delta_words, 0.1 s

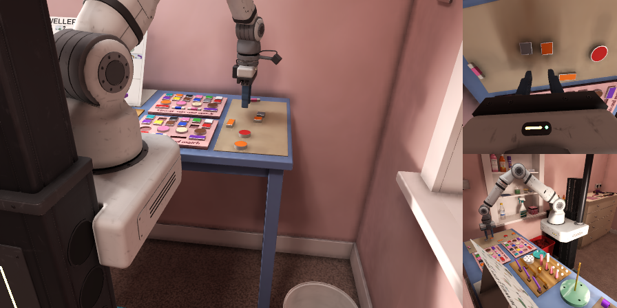R 56 391 1098, -1 100 -1, -20 -1 -98, 33. Base. Camera 1229, 1 47 88, 100 -2 0

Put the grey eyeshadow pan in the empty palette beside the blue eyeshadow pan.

R right 39 down 6 away 12 cw 1 B500500500
